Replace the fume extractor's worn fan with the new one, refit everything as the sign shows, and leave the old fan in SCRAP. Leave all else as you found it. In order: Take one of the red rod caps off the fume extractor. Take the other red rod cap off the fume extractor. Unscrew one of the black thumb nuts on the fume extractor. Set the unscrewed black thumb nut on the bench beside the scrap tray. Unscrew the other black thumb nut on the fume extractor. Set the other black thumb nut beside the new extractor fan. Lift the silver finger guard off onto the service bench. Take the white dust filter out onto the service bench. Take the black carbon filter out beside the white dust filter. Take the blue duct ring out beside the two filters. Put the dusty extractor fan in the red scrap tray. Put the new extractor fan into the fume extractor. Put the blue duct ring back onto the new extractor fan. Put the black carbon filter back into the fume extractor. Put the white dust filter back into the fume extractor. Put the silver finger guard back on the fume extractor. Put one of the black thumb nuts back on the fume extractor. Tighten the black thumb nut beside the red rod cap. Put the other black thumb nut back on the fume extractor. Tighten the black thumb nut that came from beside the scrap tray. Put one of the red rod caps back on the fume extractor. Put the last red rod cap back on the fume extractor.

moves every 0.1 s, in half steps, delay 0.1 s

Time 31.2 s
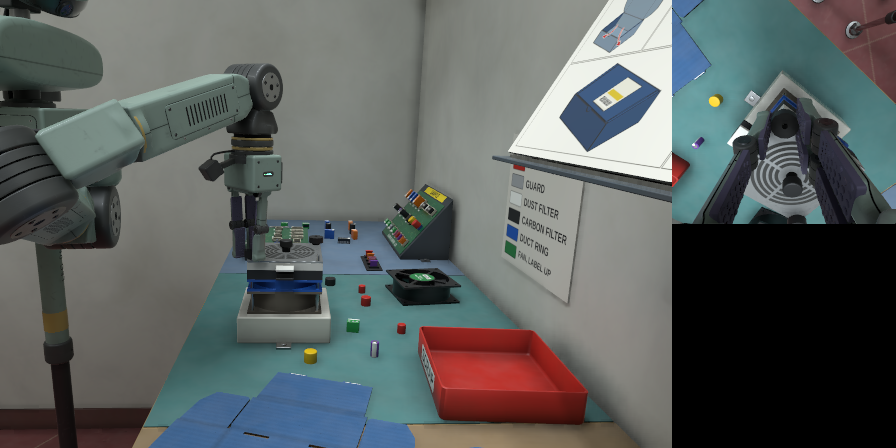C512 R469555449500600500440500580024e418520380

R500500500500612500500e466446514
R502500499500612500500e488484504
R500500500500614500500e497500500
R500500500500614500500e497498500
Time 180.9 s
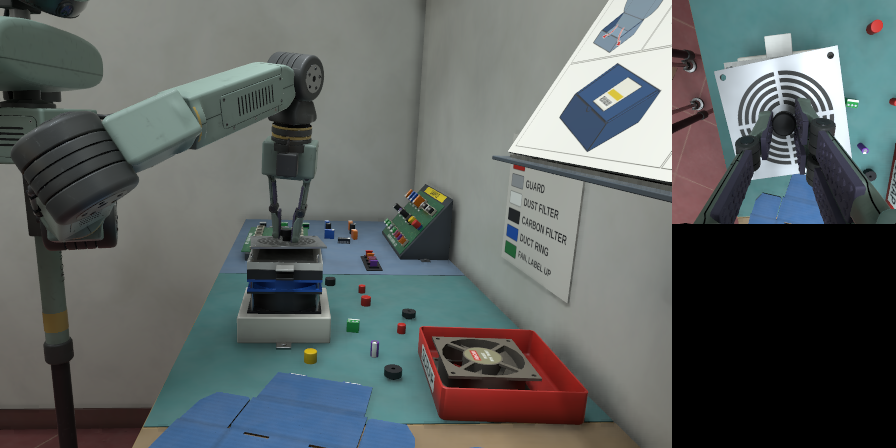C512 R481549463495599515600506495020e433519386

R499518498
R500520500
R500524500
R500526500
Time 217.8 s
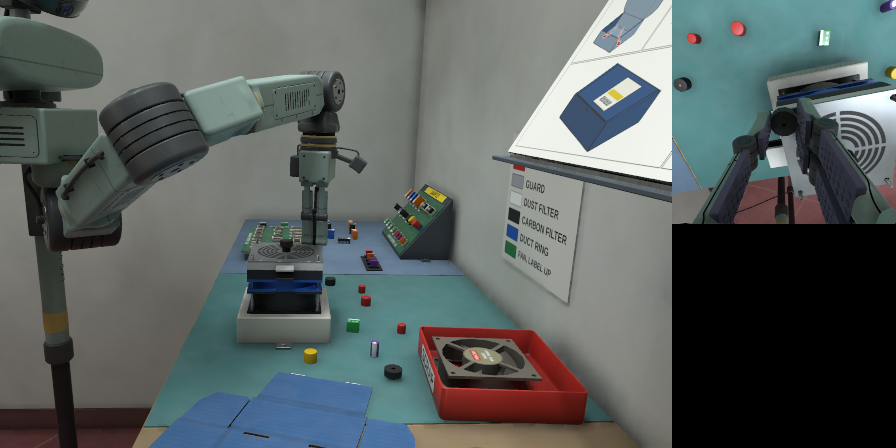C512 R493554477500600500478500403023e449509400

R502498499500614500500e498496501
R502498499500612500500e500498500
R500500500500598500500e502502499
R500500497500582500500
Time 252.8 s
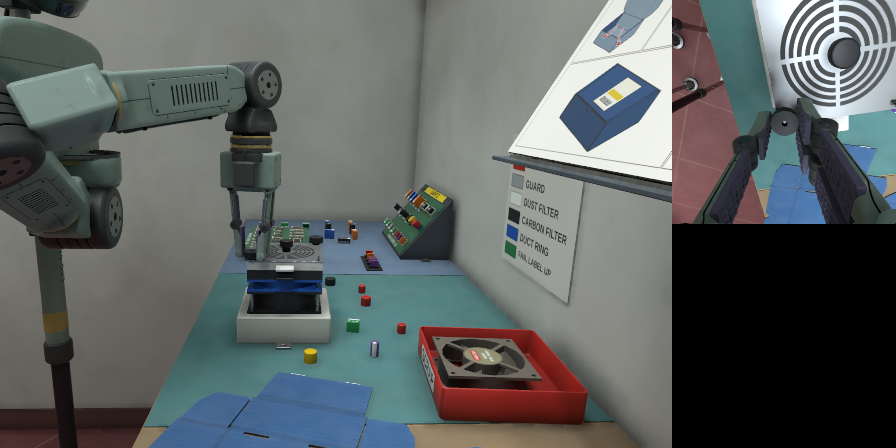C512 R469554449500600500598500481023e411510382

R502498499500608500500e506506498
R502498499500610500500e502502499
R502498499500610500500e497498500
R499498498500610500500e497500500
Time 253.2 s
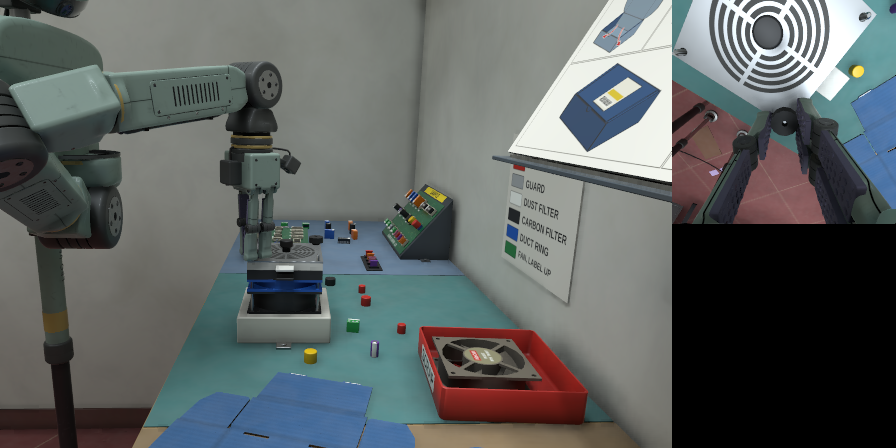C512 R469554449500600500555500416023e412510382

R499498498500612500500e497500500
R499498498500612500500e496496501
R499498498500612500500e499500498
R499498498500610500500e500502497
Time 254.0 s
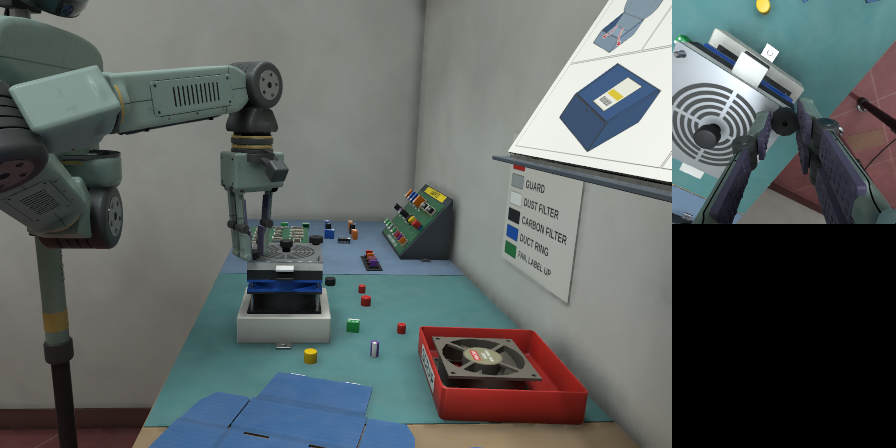C512 R469554449500600500415500447024e412511382

R498498501500580500500e497494502
R498498501501572502500e497494502
R498498501501568502500e497494502
R500498503500558500500e500498500
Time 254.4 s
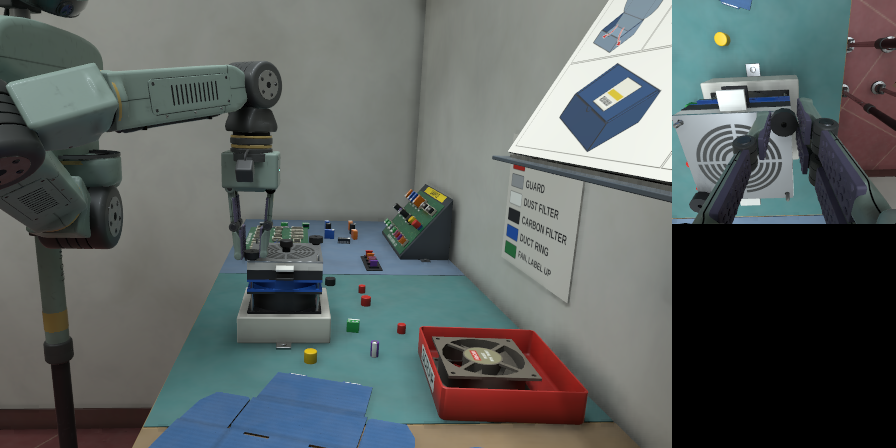C512 R469554449500600500400500504024e411510382

R500498500500546500500
R499498498500526500500
hold
hold
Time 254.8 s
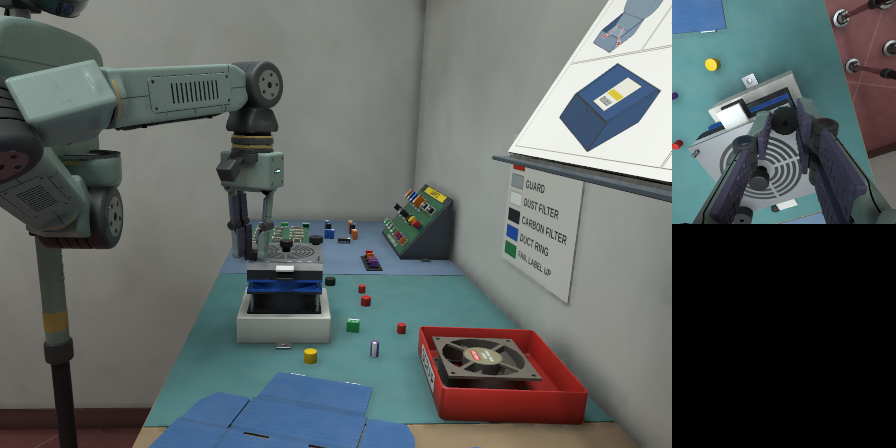C512 R469554449500600500406500535023e410509382

R497500500500502500515
hold
hold
hold
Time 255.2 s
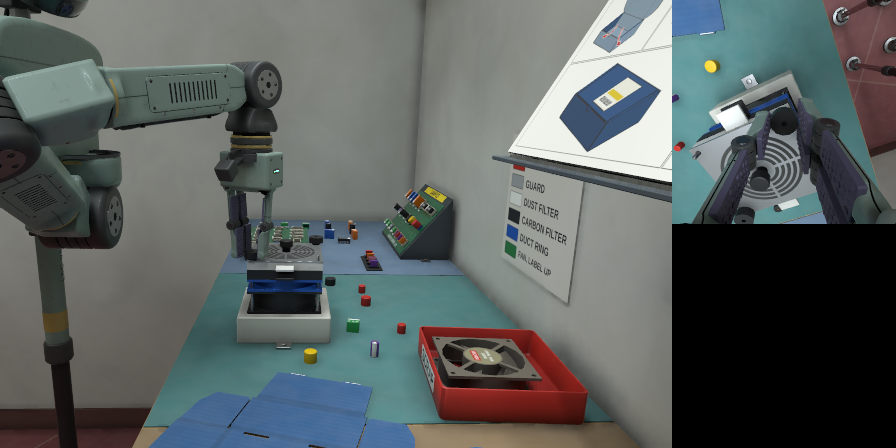C512 R469554449500600500407500536028e410508382

hold
hold
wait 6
R500480500e516512498
R507460503500498500496e524506503
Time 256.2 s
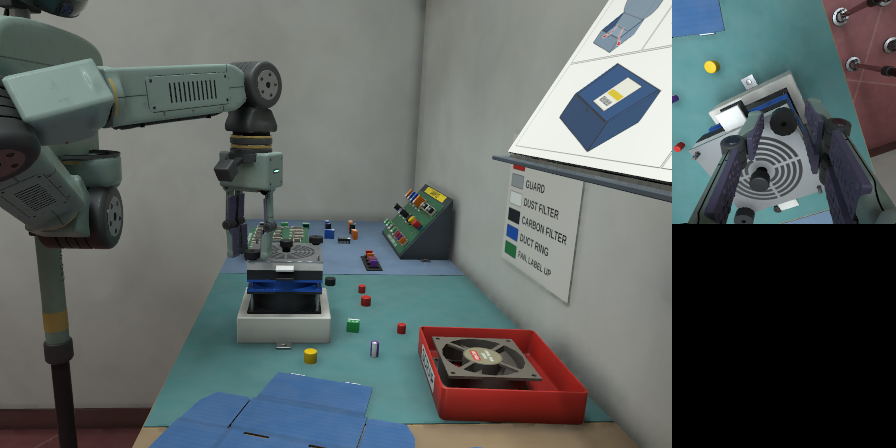C512 R469554449500600500407500536039e410508382

R536456506500494500500e540490515
R569466510500490500500e560482526
R596486515500484500500e581488531
R610504517500482500500e590498534
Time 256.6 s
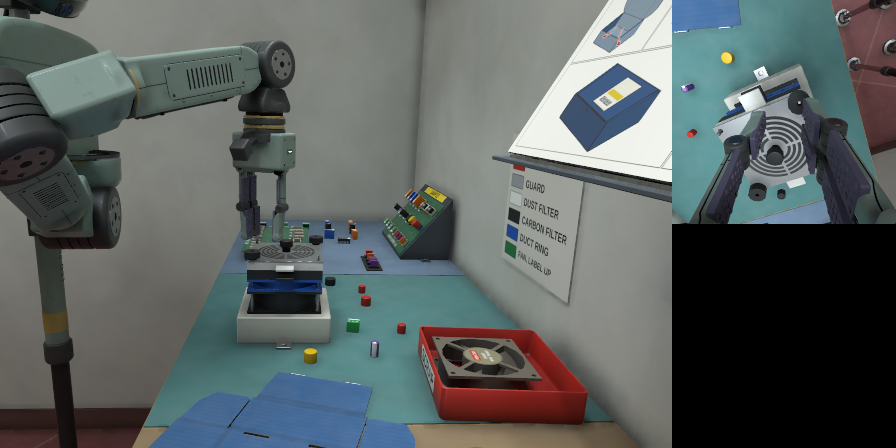C512 R476546450500600500405500532035e418508385

R614514519500480500500e593508537
R614520519499480498500e591514541
R609534518499482498500
R602550516500484497500
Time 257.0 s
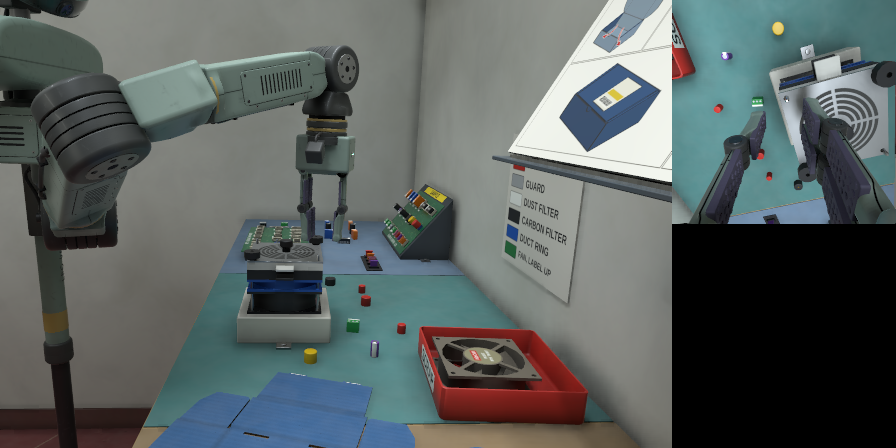C512 R500547454499600500402499519035e438509393

R593570513500484497500
R581582511500486497500
R575590513500488497500
R571590511500488497500
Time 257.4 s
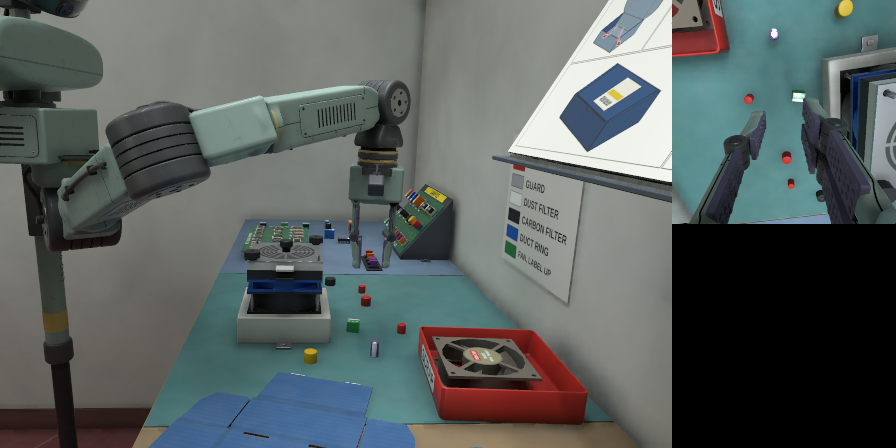C512 R519560457499600500400499508035e452516400

R556572509500490497500
R539550507500494497500
R520524503
R507510500499498498500
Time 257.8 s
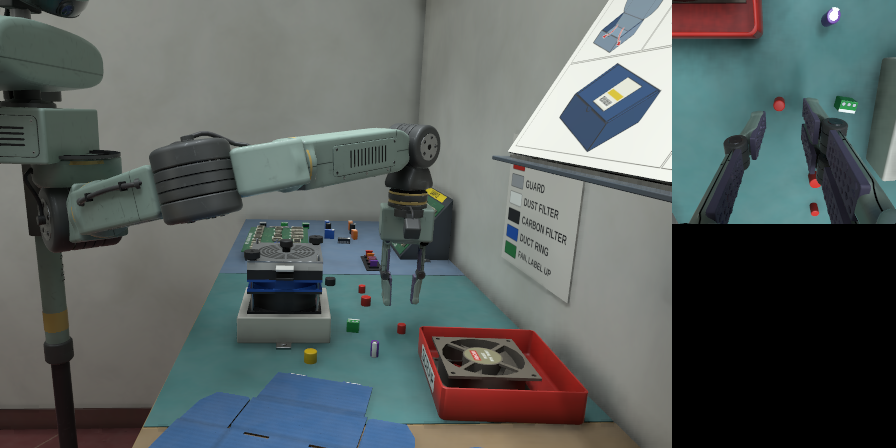C512 R531575459499600500400499501035e460523404

hold
hold
R498514501
R498528501
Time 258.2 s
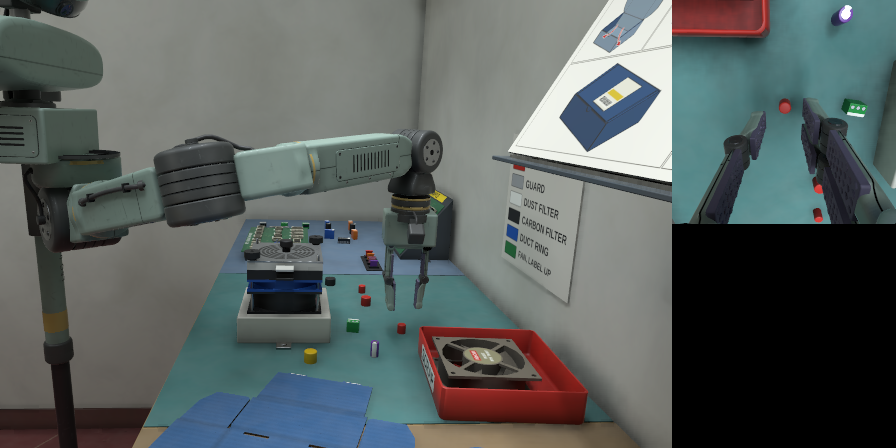C512 R532577459500600500400500500035e460524405

R498542501
R500546500
R500540500
R500526500
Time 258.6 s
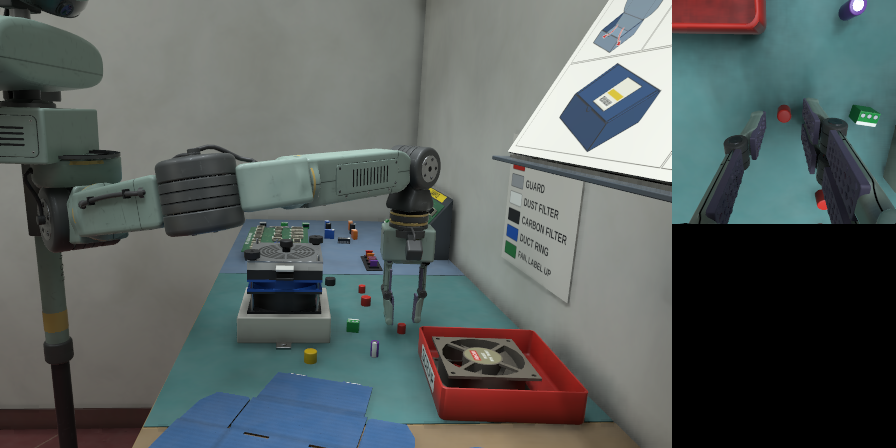C512 R532584459500600500400500500035e461527404

R500514500
R500504500
hold
R500500500500500500473
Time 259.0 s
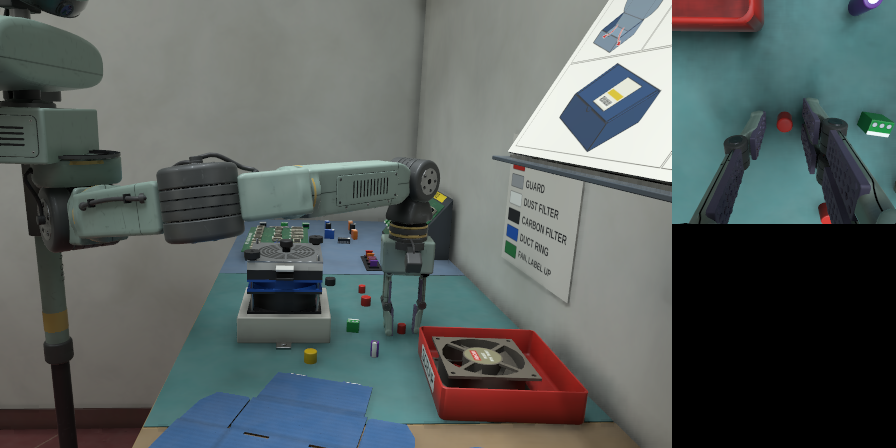C512 R532588459500600500400500500035e461529403

hold
R500500500
hold
hold
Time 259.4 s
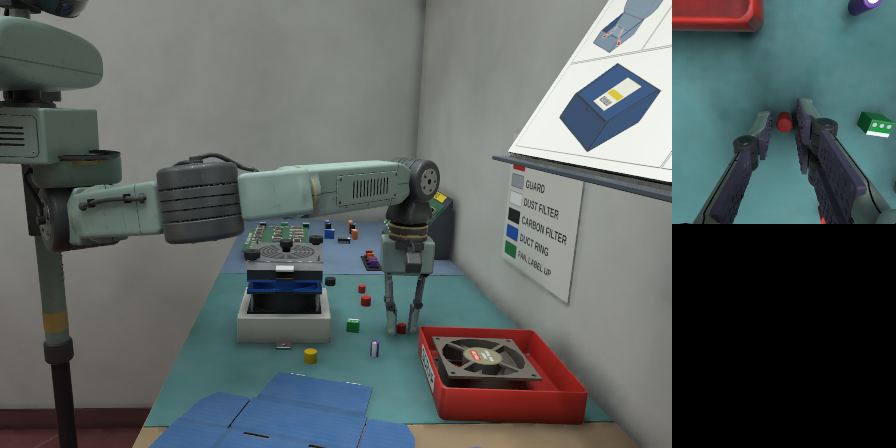C512 R532588459500600500400500500019e461529403

hold
hold
hold
hold
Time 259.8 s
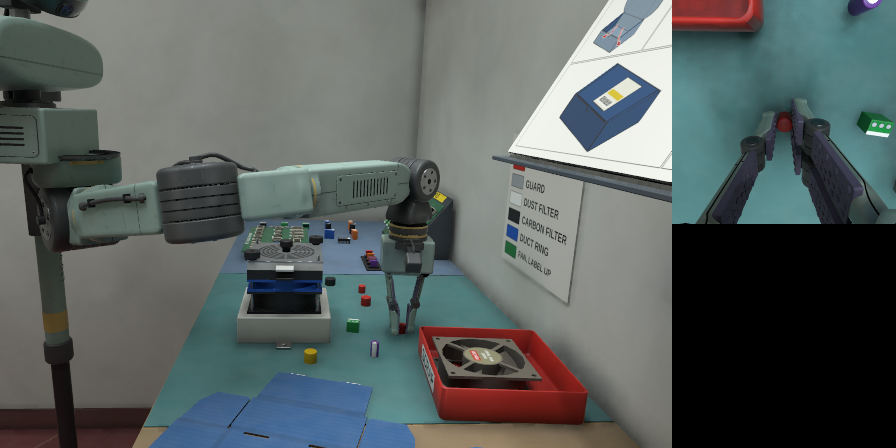C512 R532588459500600500400500500013e461529403

hold
R500482500e500500500
R497460500
R488432496
R477412495
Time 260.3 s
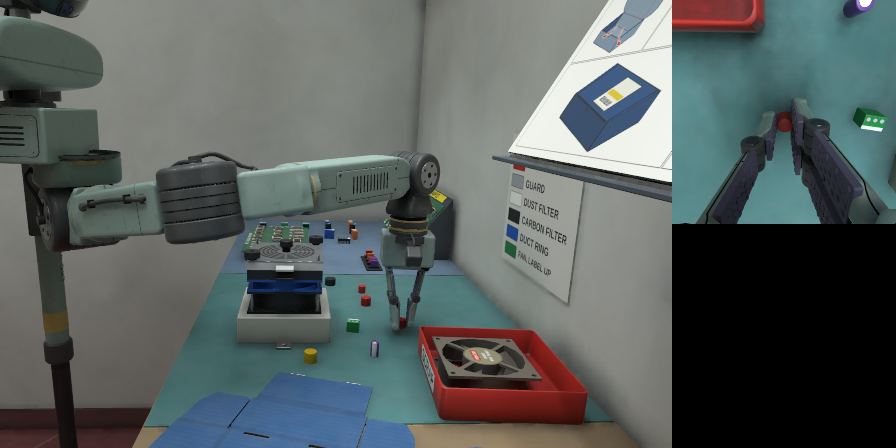C512 R531584459500600500400500500013e461528403

R454410491
R436418486500498500500
R426422482
R424426483
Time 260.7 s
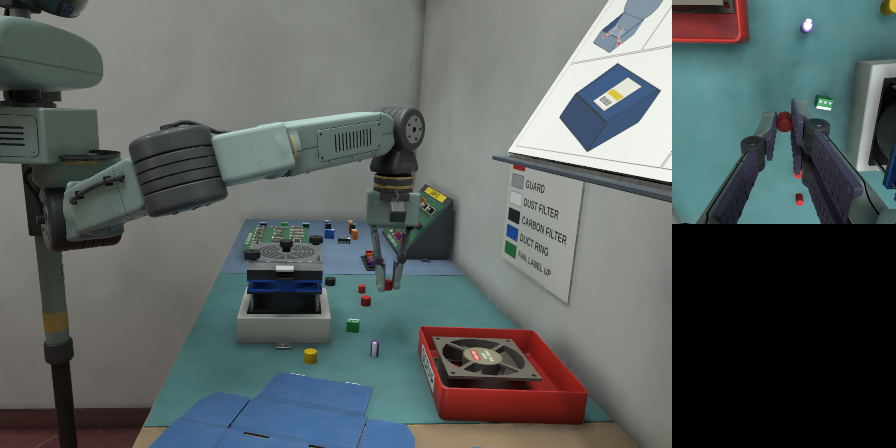C512 R523566457501600500400501500013e454519400

R422426484
R420430484500498503500e445472475
R418446482e446484472
R421468482
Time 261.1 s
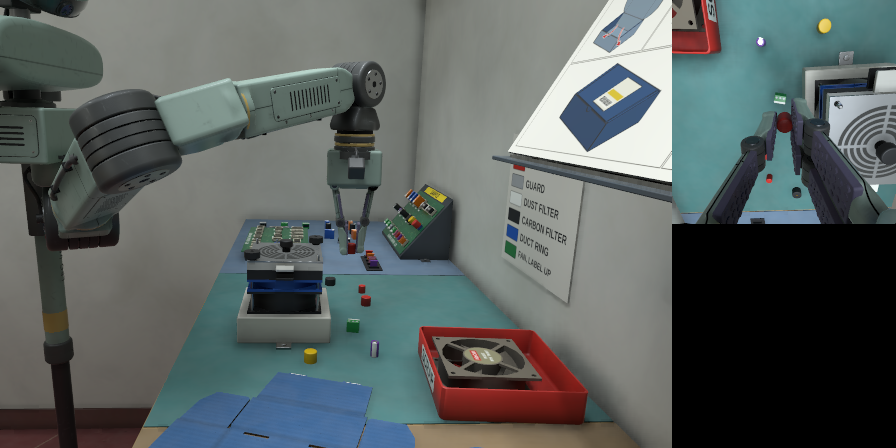C512 R506550454501600500400501499013e442511394

R449500487
R479526495
R497528500
R500512500
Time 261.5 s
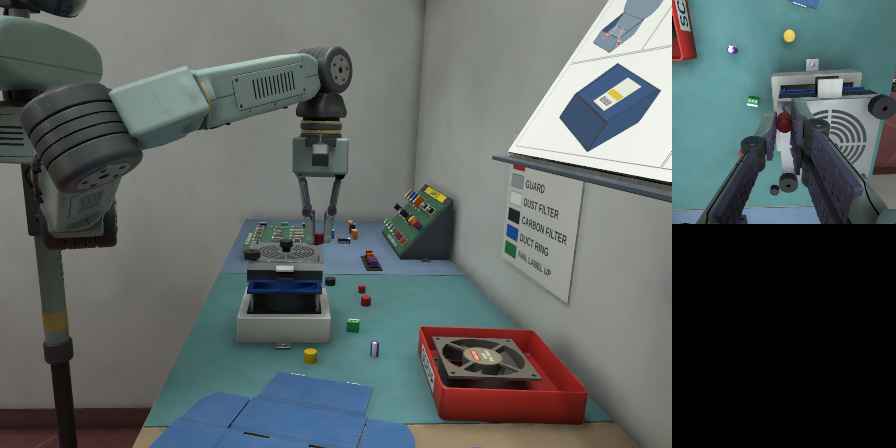C512 R495549451501600500400500498013e434511389

hold
hold
R502508499
R500514497
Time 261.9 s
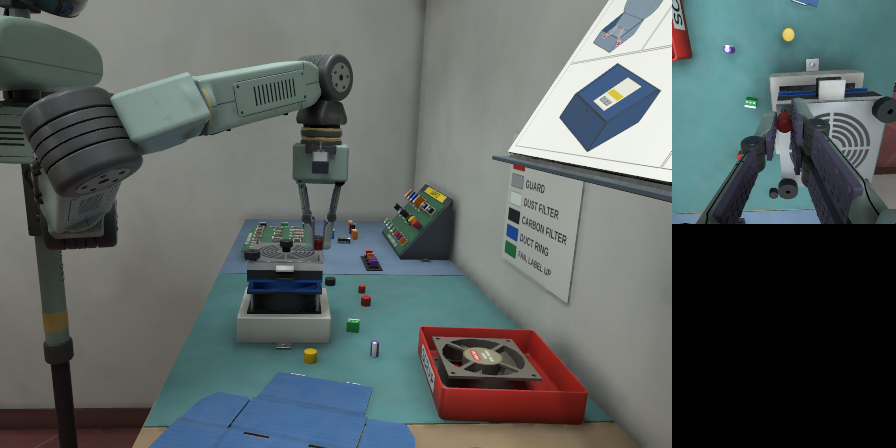C512 R495550451500600500400500498013e434512389

R500518497
R502516499
hold
R500506500
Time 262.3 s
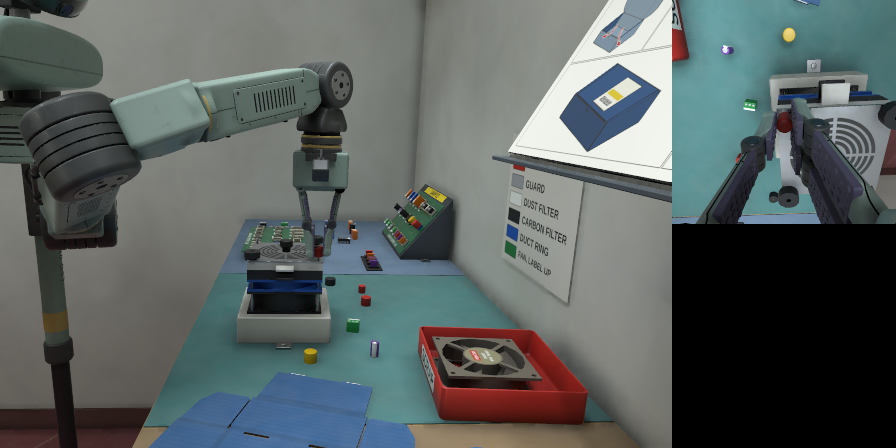C512 R495553451500600500400500498013e434513388

hold
hold
R500506500
R500514500
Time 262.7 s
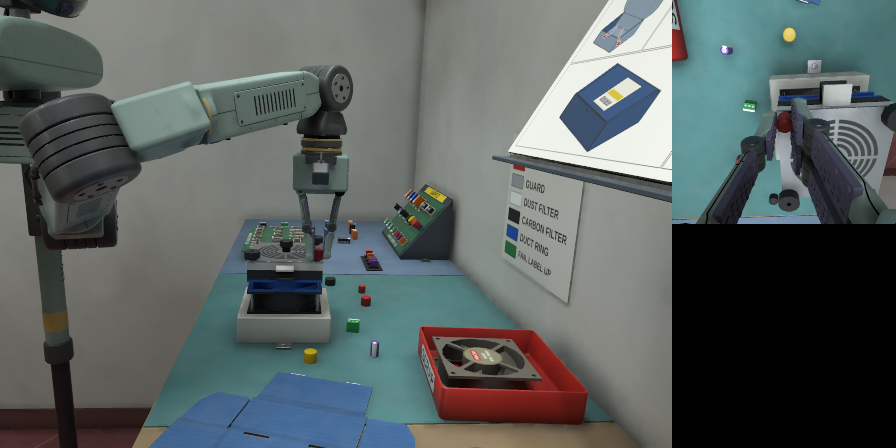C512 R495554451500600500400500498013e434513388

R500522500
R500528500
R500530500
hold
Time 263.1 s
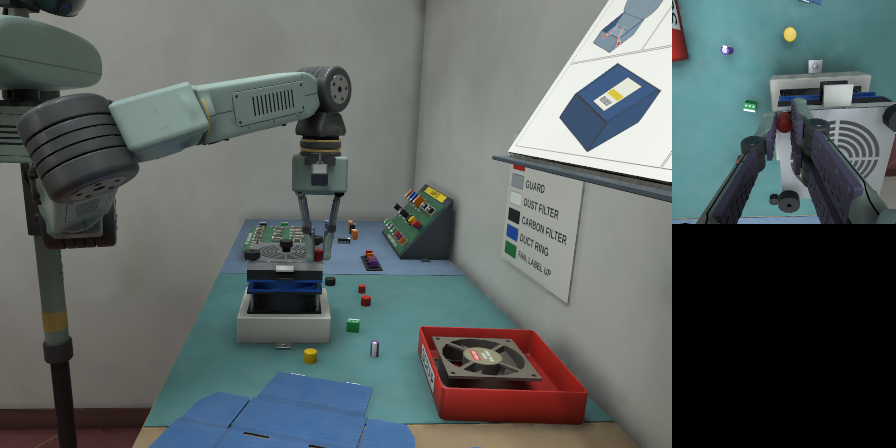C512 R495555451501600500400501499013e434513388

hold
hold
R502516499
R502508499
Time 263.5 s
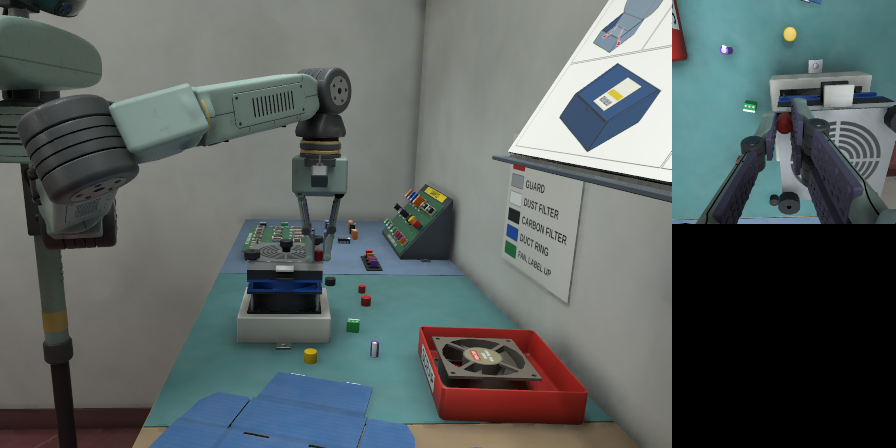C512 R495555451501600500400501499013e434514388

R502502499
R500494500
hold
hold
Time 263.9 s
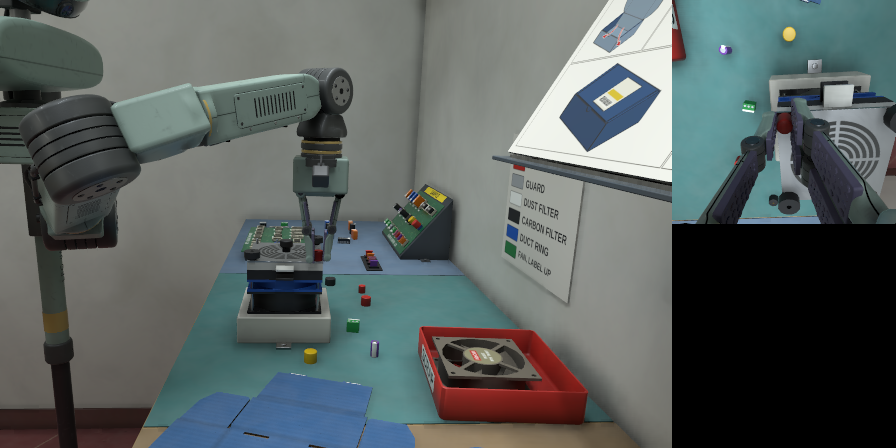C512 R495555451500600500400500498013e434514388

R500492500500500500521
hold
hold
R500502500
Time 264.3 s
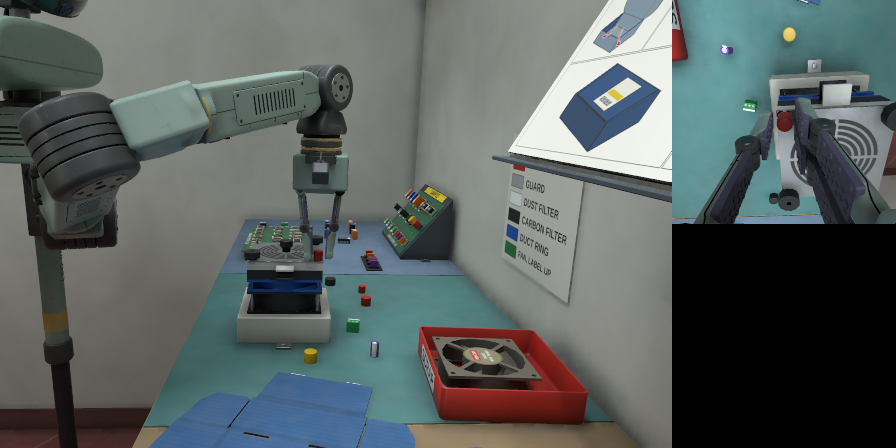C512 R495554451500600500400500499024e433513388

hold
hold
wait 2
R500480500
R503460505500498500500
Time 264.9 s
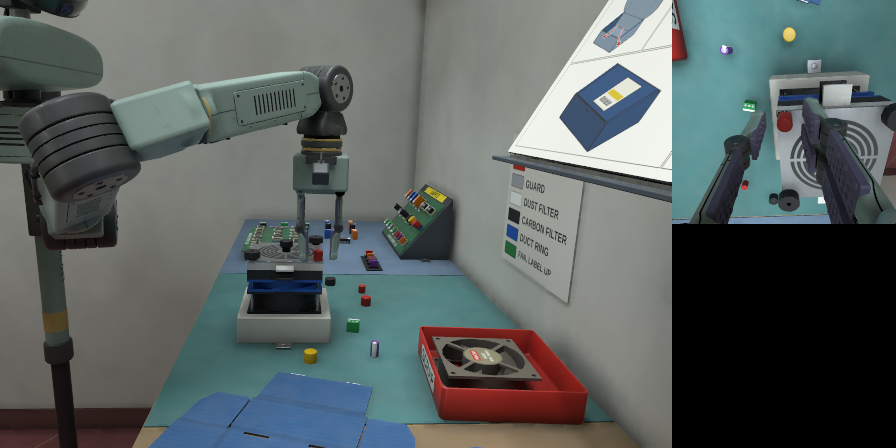C512 R495554451500600500400500498034e434513388

R512454531500492500500
R522466563500484500500e552484539
R534486589500480500500
R538504601500478500500
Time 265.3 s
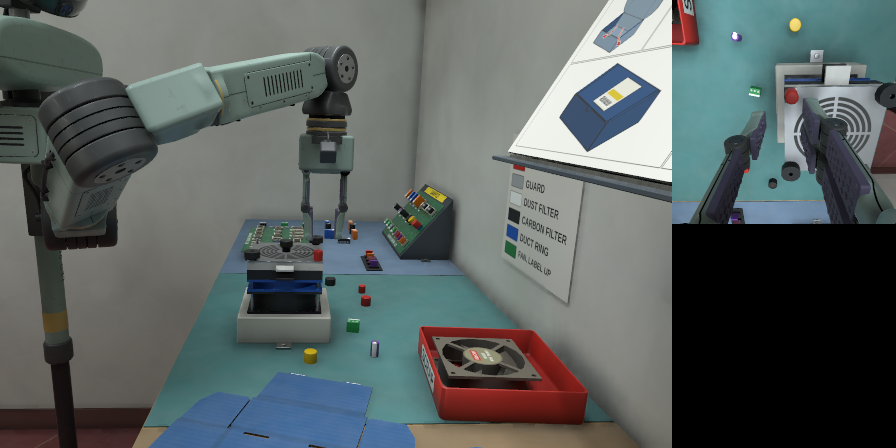C512 R498546457500600500400500493034e439509393

R538516605500476500500
R539522607502474499500
R538538598502476499500
R534556589500480497500e565528560
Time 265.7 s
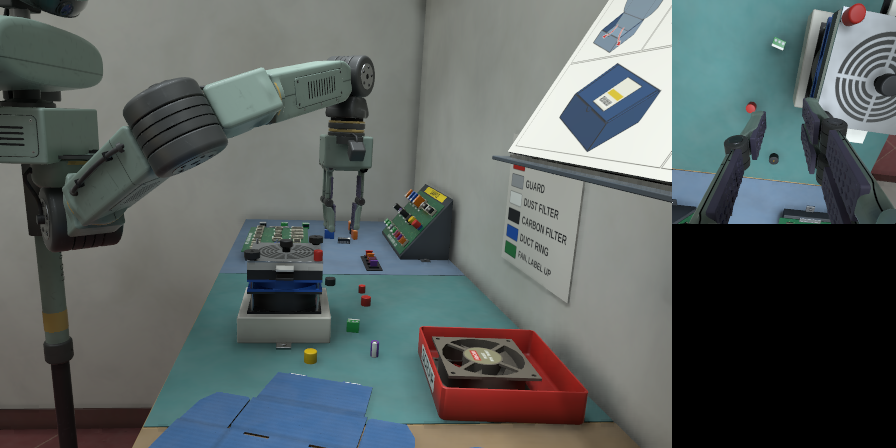C512 R506548479499600500403499475034e455508408

R531572581500482497500
R528582578502482499500
R527584572502482499500
R526580567502484499500
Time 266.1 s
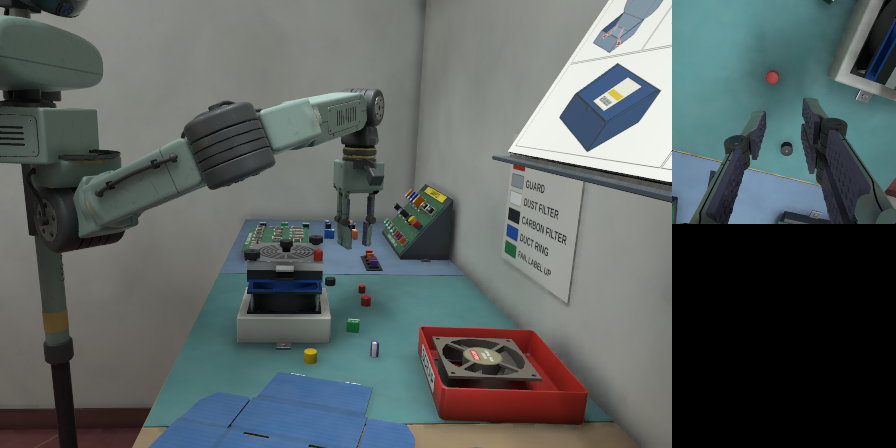C512 R513562497500600500408499462034e468514420

R522566555502488499500
R515546538502492499500
R507524517
hold
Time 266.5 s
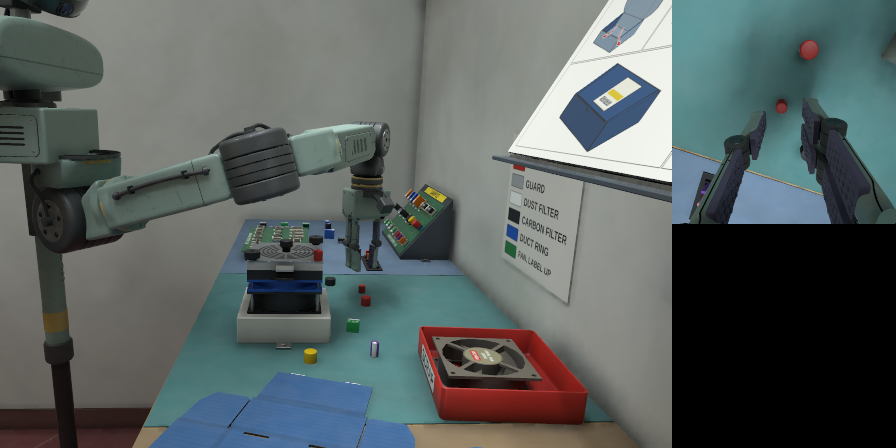C512 R517576509499600500411499453034e475521429

hold
hold
R500514500
R500528500
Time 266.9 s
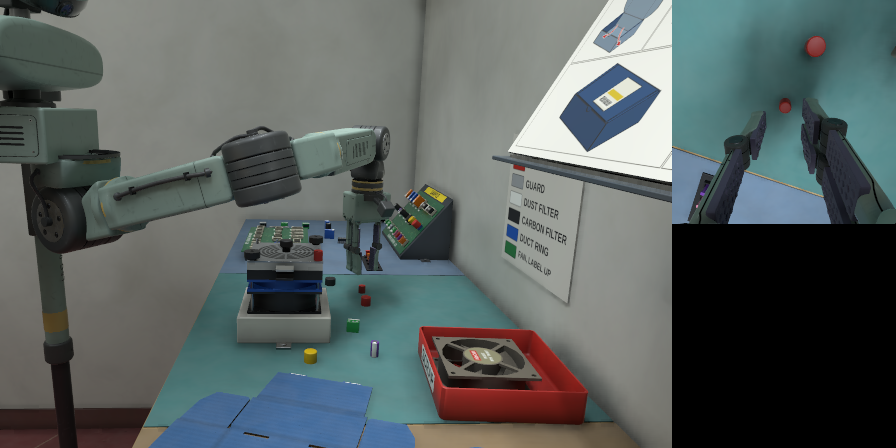C512 R517577510500600500412500453034e475521430

R499540498
R499544498
R500538500
R500528500
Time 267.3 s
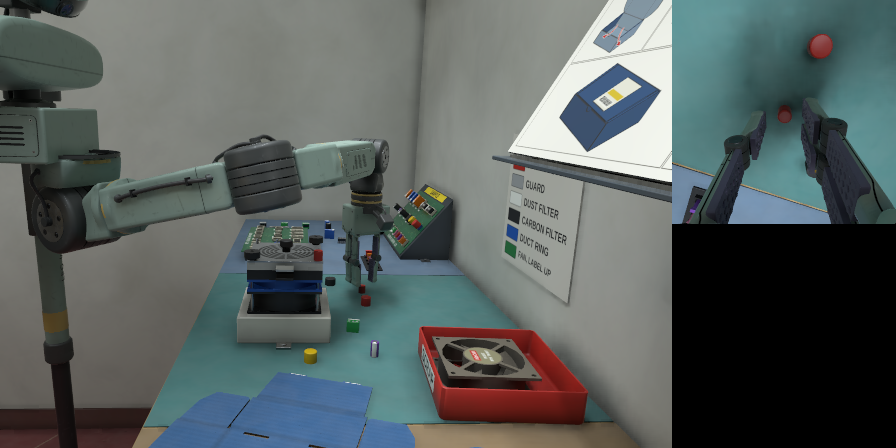C512 R517584509500600500412500453034e476525429

hold
hold
R500500500
R500500500500498500474
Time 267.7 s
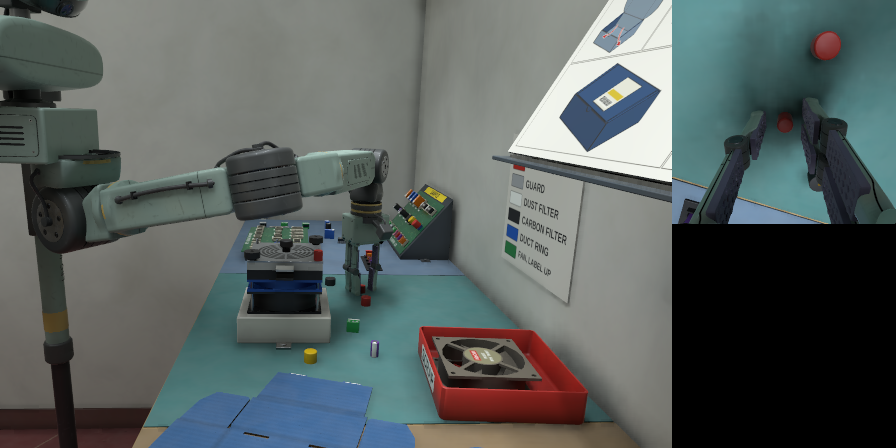C512 R517588509500600500412500453034e476526429

hold
hold
hold
hold
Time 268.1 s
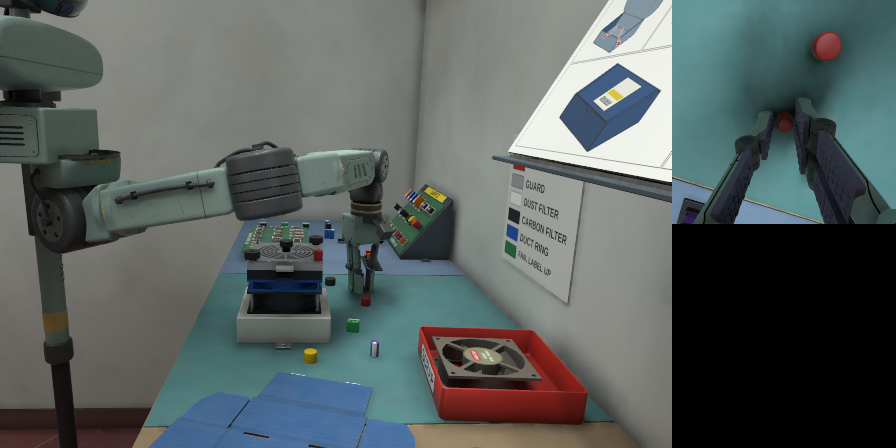C512 R517588509500600500412500452016e476526429

hold
hold
hold
hold
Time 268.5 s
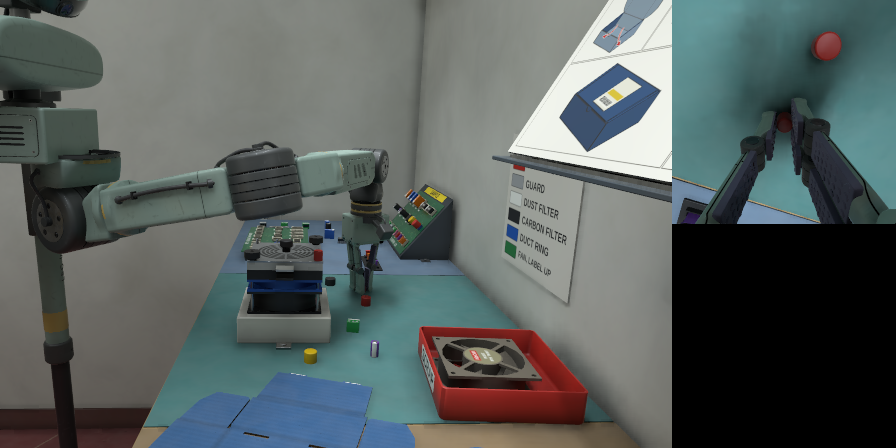C512 R517588509500600500412500452013e476526429

hold
R500482500
R497462500
R491434494
R481418487
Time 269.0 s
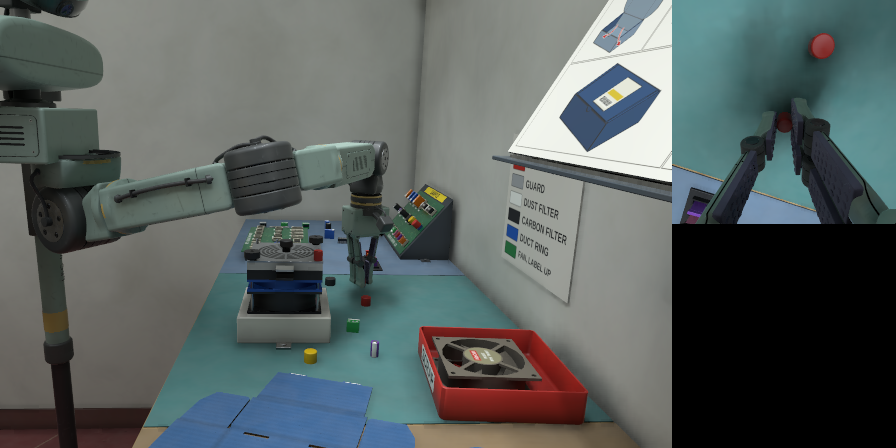C512 R517583509500600500412500452013e476524429

R461412473e474460474
R443422462e467466460
R437428456e461466452
R434430456e458466454
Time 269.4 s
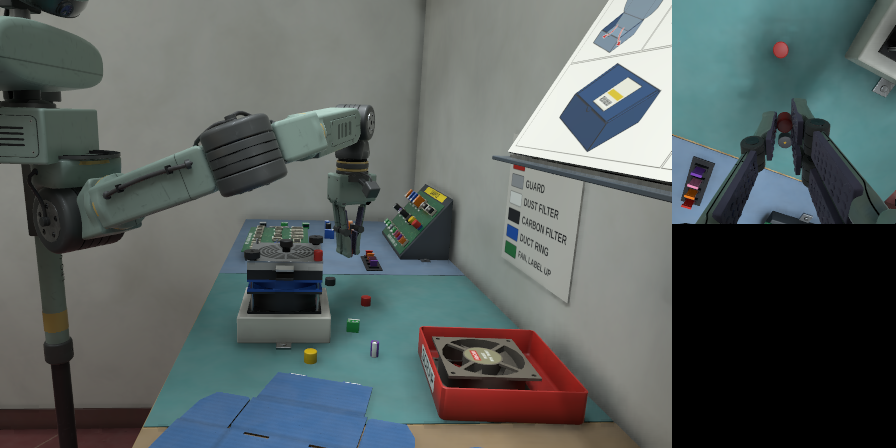C512 R508565503501600501412501452013e470516423

R432430453e456468455
R429434452
R424446448
R419460445
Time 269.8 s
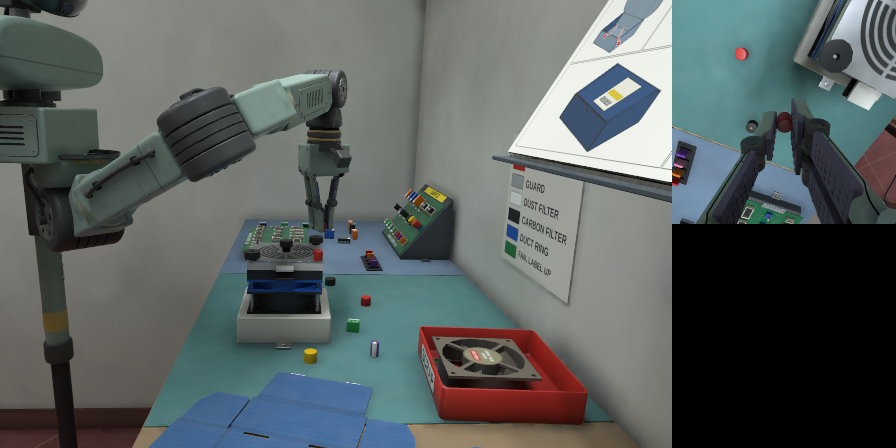C512 R494551494501600501412501452013e461509413

R415474443
R414482441e442506443
R417492442e443516445
R423502447e447520449
